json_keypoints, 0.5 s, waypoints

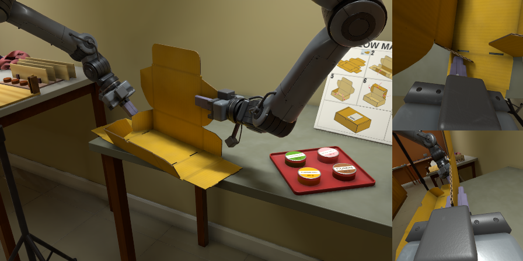R 371 -28 154, 31 95 -2, 95 -31 -6, 6. L 407 234 45, 9 -61 -79, -89 31 -34, 0. Base. Camera -557 -537 532, 79 45 -41, 48 -88 -5
{"right": {"points": [333.6, -142.2, 157.1, 358.9, -24.2, 155.1, 383.7, -32.4, 153.6]}, "left": {"points": [395.8, 307.0, 140.0, 398.3, 237.1, 42.0, 416.0, 230.9, 48.9]}, "base": [0.0, 0.0, 0.000]}

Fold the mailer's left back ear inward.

{"right": {"points": [328.1, -143.3, 150.3, 355.8, -26.2, 145.4, 374.8, -32.5, 144.0]}, "left": {"points": [353.3, 250.4, 163.0, 381.1, 210.1, 52.9, 398.5, 204.2, 61.3]}}
